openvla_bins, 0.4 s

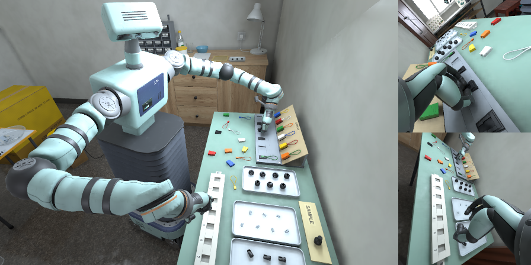R 1 229 561, 7 78 62, 82 -40 41, 15, tips 14 20 91, 14 59 91, 5 36 62. L 330 -10 1063, -12 76 63, 19 -61 77, 5, tips 15 -25 91, 15 -49 92, 6 -36 57. Base. Camera 688, -6 -78 -62

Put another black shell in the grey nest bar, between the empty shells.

128 128 128 128 128 128 48 128 128 128 128 128 128 128 128 128 127 130 130 124 142 110 0 128 128 128 128 128 128 128 128 128 128 128 128
